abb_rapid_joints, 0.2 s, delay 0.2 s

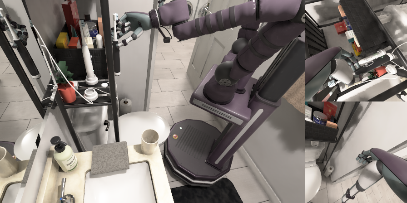R joints -54 10 -3 102 -45 65 63, 488 31 1255, 0 0 -100, 100 0 0, 114, tips 15 -24 137, 21 109 141, 4 109 141, -13 110 136, -28 111 118. L joints 8 -23 -9 139 -125 32 36, 452 510 1213, 17 90 -40, -98 21 5, 16, tips 17 -29 141, 23 -61 139, 4 -58 137, -9 -32 70, -22 -32 63. Torso joints 518. Camera 56 932 1471, 33 -64 -69, -84 -54 10
T_ROB_R: MoveAbsJ [-54.0,9.8,-2.6,101.5,-44.5,64.9,63.0], vmax, fine, tool0;
T_ROB_R: g_MoveTo 114.2;
T_ROB_R: Set_thumb [15.1,-24.4,137.4];
T_ROB_R: Set_index [21.1,109.2,140.6];
T_ROB_R: Set_middle [3.9,109.5,140.5];
T_ROB_R: Set_ring [-12.6,110.0,135.9];
T_ROB_R: Set_little [-28.1,111.1,118.2];
T_ROB_L: MoveAbsJ [8.4,-23.2,-9.5,139.2,-124.7,32.4,35.6], vmax, fine, tool0;
T_ROB_L: g_MoveTo 15.8;
T_ROB_L: Set_thumb [17.2,-28.6,141.3];
T_ROB_L: Set_index [22.8,-61.1,139.3];
T_ROB_L: Set_middle [3.7,-57.7,136.8];
T_ROB_L: Set_ring [-8.9,-32.3,70.1];
T_ROB_L: Set_little [-22.3,-31.7,63.0];
Set_torso [517.7];

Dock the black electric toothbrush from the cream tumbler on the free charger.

T_ROB_L: MoveAbsJ [6.3,-17.5,-25.0,129.0,-140.9,22.0,42.3], vmax, fine, tool0;
T_ROB_L: g_MoveTo 1.4;
T_ROB_L: Set_thumb [18.3,-40.9,137.4];
T_ROB_L: Set_index [21.5,-55.4,137.4];
T_ROB_L: Set_middle [4.0,-52.5,134.5];
T_ROB_L: Set_ring [-8.9,-32.2,69.5];
T_ROB_L: Set_little [-22.3,-31.7,63.2];
